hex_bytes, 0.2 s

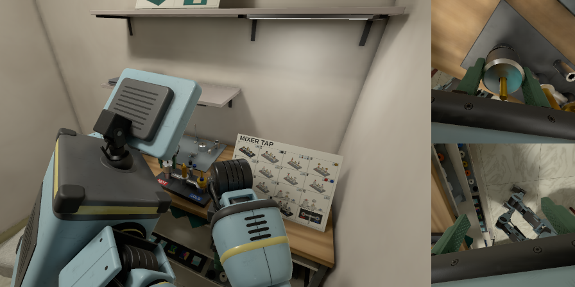R 33 470 313, 0 100 0, -30 0 -95, 110. L -224 601 802, 1 100 0, 100 -1 -10, 54. Base. Camera 687, 1 51 86, 100 -1 0

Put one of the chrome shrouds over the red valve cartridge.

8008008008008008000008037FF8498008008008D5800800800
